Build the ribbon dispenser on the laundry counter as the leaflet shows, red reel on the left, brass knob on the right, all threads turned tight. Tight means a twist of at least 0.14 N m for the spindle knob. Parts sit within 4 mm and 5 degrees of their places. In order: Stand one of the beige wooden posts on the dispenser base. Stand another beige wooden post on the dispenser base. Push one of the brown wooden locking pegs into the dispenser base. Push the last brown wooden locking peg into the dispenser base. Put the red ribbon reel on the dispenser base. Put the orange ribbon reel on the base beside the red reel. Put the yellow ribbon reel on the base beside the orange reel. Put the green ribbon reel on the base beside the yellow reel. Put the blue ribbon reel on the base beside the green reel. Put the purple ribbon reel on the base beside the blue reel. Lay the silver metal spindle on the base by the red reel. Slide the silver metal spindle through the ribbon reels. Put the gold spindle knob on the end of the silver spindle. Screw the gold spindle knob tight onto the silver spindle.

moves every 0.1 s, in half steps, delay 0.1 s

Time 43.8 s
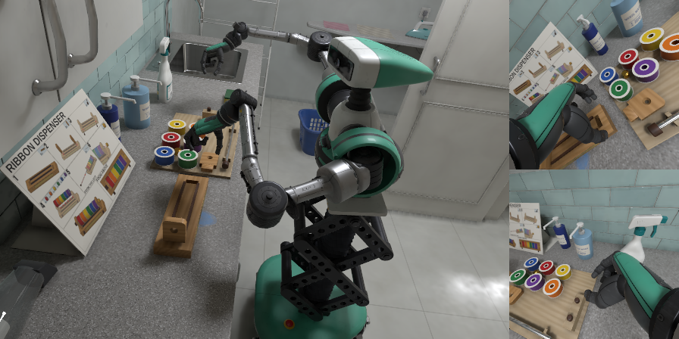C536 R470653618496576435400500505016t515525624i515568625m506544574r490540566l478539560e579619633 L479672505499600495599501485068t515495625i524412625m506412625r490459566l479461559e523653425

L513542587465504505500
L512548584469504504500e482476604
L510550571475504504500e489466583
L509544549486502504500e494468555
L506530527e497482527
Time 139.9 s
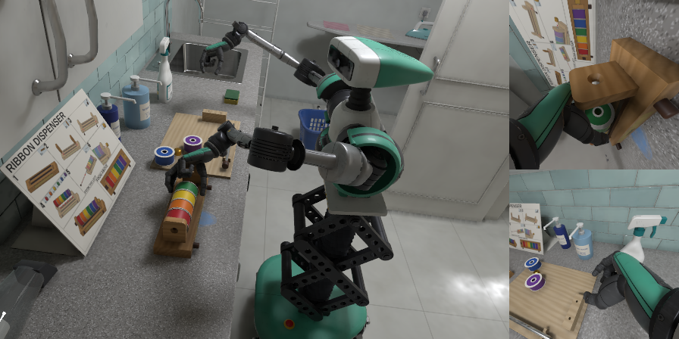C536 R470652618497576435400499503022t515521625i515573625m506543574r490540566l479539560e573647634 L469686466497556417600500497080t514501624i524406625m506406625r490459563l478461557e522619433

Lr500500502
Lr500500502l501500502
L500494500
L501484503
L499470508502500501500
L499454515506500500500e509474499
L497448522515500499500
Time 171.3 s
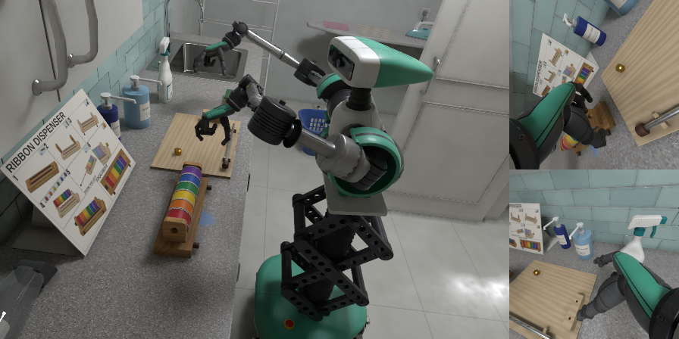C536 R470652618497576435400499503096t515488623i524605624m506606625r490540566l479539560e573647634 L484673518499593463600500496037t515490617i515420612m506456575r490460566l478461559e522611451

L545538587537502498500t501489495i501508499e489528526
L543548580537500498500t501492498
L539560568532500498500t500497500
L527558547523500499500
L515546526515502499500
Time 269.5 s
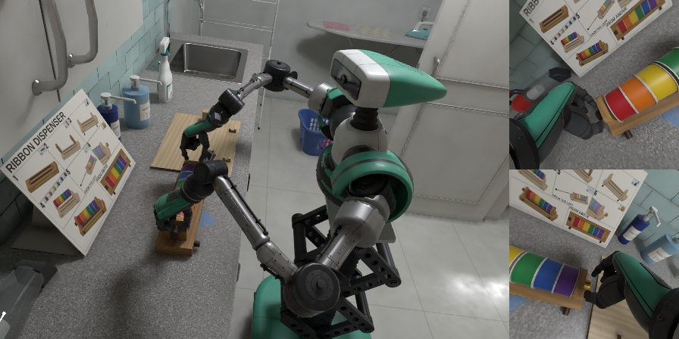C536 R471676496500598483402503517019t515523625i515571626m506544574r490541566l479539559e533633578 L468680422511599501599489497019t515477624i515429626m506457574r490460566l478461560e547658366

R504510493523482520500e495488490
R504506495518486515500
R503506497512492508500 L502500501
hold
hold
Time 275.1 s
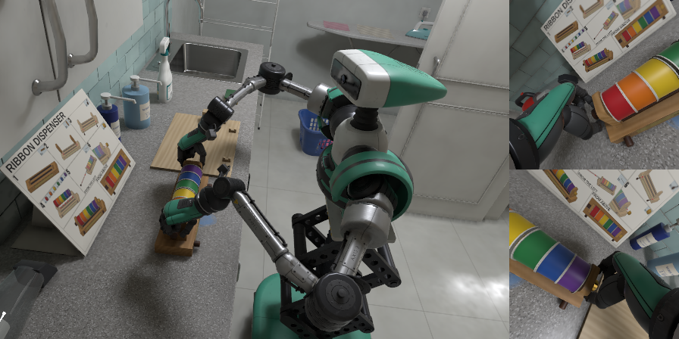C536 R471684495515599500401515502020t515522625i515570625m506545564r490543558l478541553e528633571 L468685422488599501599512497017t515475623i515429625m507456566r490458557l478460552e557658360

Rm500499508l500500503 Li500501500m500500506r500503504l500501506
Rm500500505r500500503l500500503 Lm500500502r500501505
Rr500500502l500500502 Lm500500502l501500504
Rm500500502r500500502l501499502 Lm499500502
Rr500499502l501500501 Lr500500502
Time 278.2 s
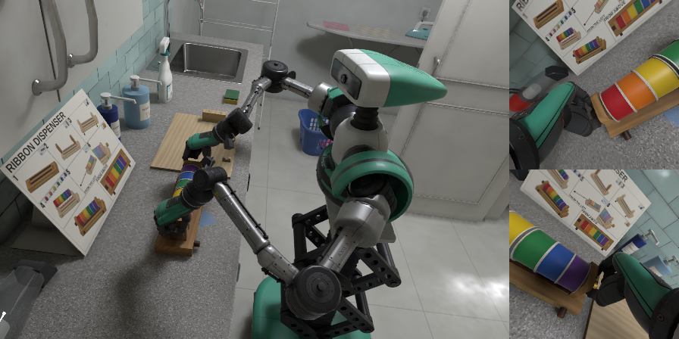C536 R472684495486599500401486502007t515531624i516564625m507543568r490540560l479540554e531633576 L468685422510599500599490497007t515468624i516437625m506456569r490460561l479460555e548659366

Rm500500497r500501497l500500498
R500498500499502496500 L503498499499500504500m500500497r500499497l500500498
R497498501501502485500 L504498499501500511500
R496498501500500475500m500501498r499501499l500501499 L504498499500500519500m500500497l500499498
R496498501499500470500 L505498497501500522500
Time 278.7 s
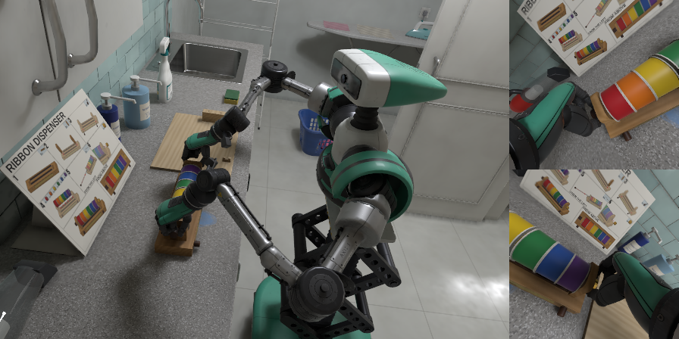C536 R471684495492600500400492503007t515531624i516563625m507543565r490541557l479540552e531633575 L468685422505600500600495496007t515468624i516436625m506456565r491459557l479460552e550659365

R496498499499500472500 L505498497501500522500i507538480m500499498r499499499
R498498499498500474500t506539481i506467483m500501499r500502499l500501499e491494484 L504498499501500522500
R497498501499500478500 L504498499501500517500t504466483r499498499l500499500e522486484
hold
R500498500 L500496500
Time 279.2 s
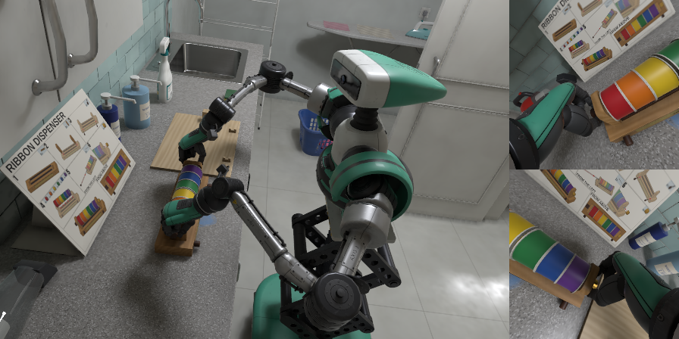C536 R471683495514599499401514503008t516530624i516562624m507545563r490543556l478542551e529632572 L469685422489599501599511497006t515466623i516435626m506455563r490458556l478458551e557658361

hold
Lt504467484i507540478
hold
hold
hold
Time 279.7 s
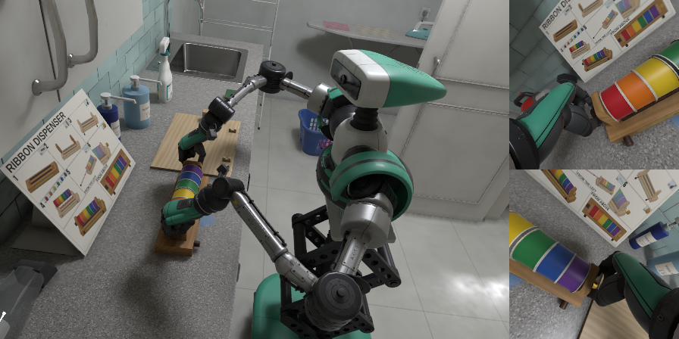C536 R471683495514599499401514503008t516530624i516562624m507545563r490543556l478542551e529632572 L468685422489599501599511497006t515466623i516435626m506455563r490457556l478458551e557657360

Rt506538482i506470486 Lt504468485i507539480
Rt502519494i502484495 Lt502484494i503520493
Rt500499500i501500500 Lt500501500i501500500
Ri500501500 Li500499500
Rt500499500i500502500 Lt500501500i500498500
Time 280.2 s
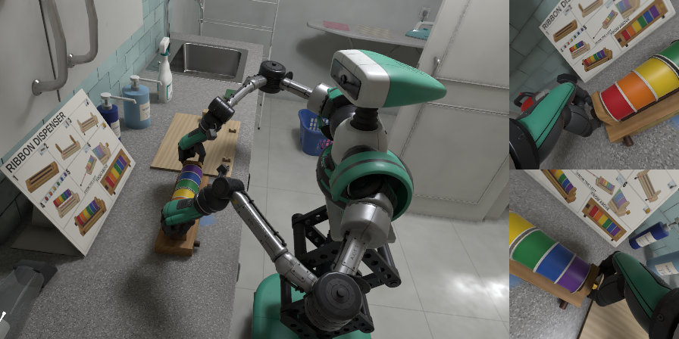C536 R471683495514599499401514503011t515528625i516563624m507545563r490543556l478542551e529632572 L468685422489599501599511497009t515468623i516434626m506455563r490457556l478458551e557657360

Rt500499500i500502500 Lt500501500
Rt500497500i500502500 Lt500502500i500497500
Rt500493499i500507500m500499505r500499502l500499501 Lt499508500i499496499m500501505r500502503l500500502
Rt500495500i500507501m500499506r500498506l501497503 Li499497499m500501506r500502506l501502505
Ri500505501m500500506r500498504l500498504 Lt500505501i499500500m500500506r500501504l501504505
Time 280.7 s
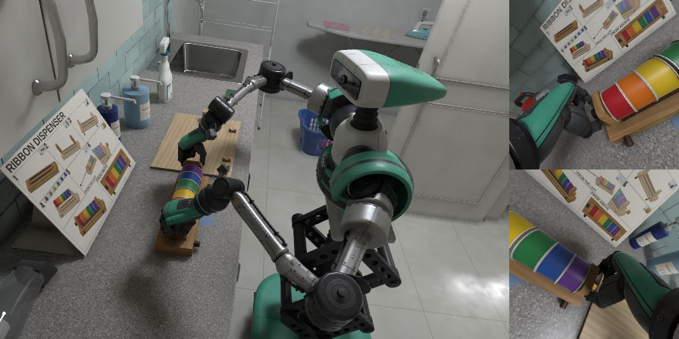C536 R471683495515599499401515503018t515523624i515569624m507544565r490543557l478542551e529632571 L468685422488599501599512497015t515473624i516429626m506456565r490458557l478458552e557657360

Rt500501500i500500501m499500506r500498507l501498506 Lm500500506r500500503l501502505
Rt500501500m499500505 Lm500501505r500500502l500500503
Rm500499504r500499505l501500504 Ll500500503
Rm500500502r500500502l500500502 Li500501499m500500502r500500502
Rm500500502l500500502 Lm500500502r500500502
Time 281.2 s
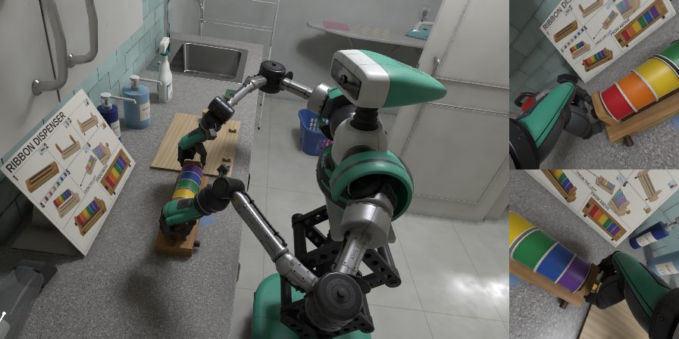C536 R471683495515599499401515503020t515523624i516571626m506544573r490540565l479539558e529632571 L468685422488599501599512497018t515476624i515430626m506457573r490459563l478461559e557657360

Rm500500501r500500501 Lr500500502
R500496500t500494500i500506500 L500496500t500505500i500495500m500500501r500500502
R501488503t500492500i500508500 L501488498t500509500i500491500
R502474507 L502474494t500509500
R504458512 L504458489
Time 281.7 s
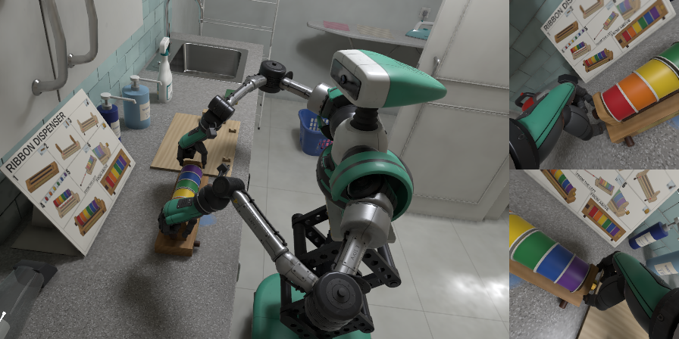C536 R471682495515599499401515503028t515517625i516577626m506544574r490540566l478539560e529632572 L468684422489599501599512497026t515482625i515424625m506457574r490459565l478461559e557657360

R507444523 L506442477i500498500
R513434536 L511434461
R518434553e532472538 L513434448
R521440562 L517440438
R521452558 L517452442
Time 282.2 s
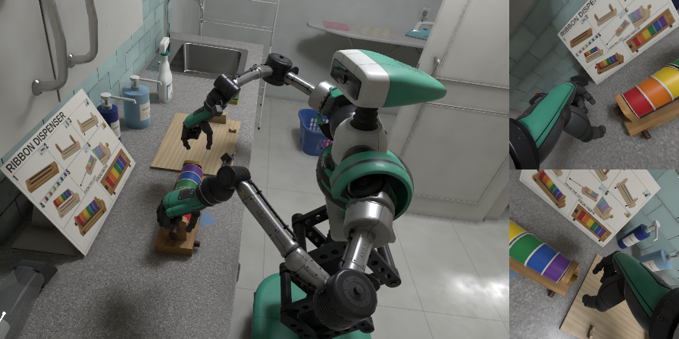C536 R474667504514599499401514503031t515515624i516579626m506544574r490540566l478539560e533627577 L470669412488599501599512497032t515486624i515421625m506457574r490459565l478461559e561651357

R515468543 L513466456500500500500
R506482525 L506482475
R501494511 L502494488
R499498502
hold
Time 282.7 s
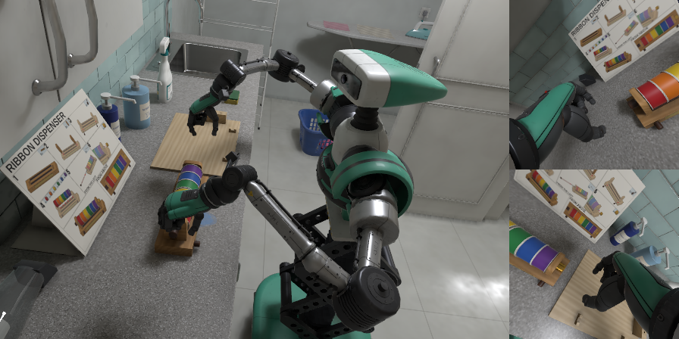C536 R477661512514599499401514503031t515515624i516579626m506544574r490540566l478539560e539625584 L473662404488599501599512497032t515486624i515421625m506457574r490459565l478461559e568644354

L500498500
hold
hold
hold
hold
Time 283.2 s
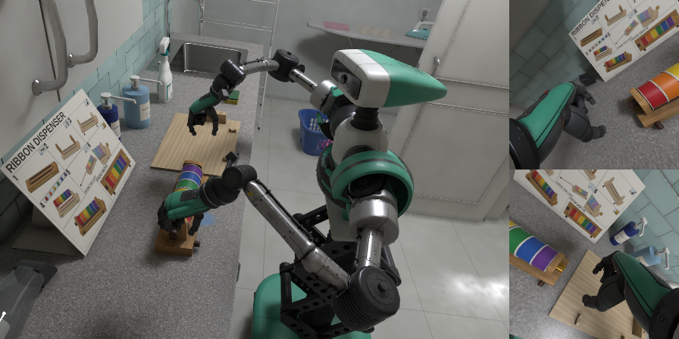C536 R477661512515599499401515503031t515515624i516579626m506544574r490540566l478539560e539625584 L473662404488599501599512497032t515486624i515421625m506457574r490459565l478461559e568644354

hold
hold
hold
hold
hold
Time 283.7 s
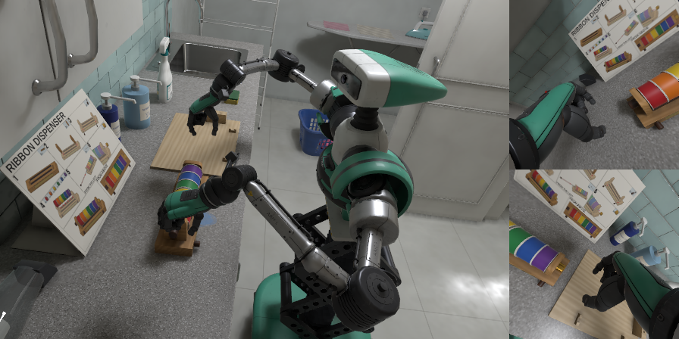C536 R477661512515599499401515503031t515515624i516579626m506544574r490540566l478539560e539625584 L473662404488599501599512497032t515486624i515421625m506457574r490459565l478461559e568644354

done
